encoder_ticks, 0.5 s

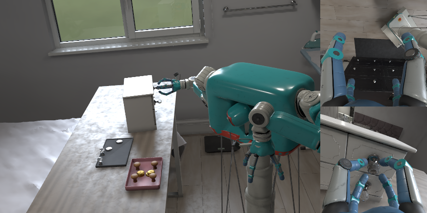R joints -35 26 107 57 115 -77 32, -130 -813 177, 78 -63 1, -55 -69 -47, 36, tips 0 -25 123, 25 0 123, 0 24 123, -25 0 123. L joints 68 65 -41 125 -80 109 -16, 373 254 275, -1 2 -100, 0 -100 -2, 126, tips 0 73 123, 73 0 123, 0 -73 123, -73 0 123. Torso joints 519. Base. Camera 1356 894 1065, -59 -69 -41, -72 68 -11
1651,2338,3260,2701,3352,1174,2415,36,0,-25,123,25,0,123,0,24,123,-25,0,123,2817,2782,1581,3466,1134,3289,1871,126,0,73,123,73,0,123,0,-73,123,-73,0,123,519,0,0,2048

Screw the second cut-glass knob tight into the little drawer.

1681,2352,3320,2697,3285,1137,1654,37,0,-25,123,25,0,123,0,25,123,-25,0,123,2817,2782,1581,3466,1134,3289,1870,126,0,73,123,73,0,123,0,-73,123,-73,0,123,519,0,0,2048
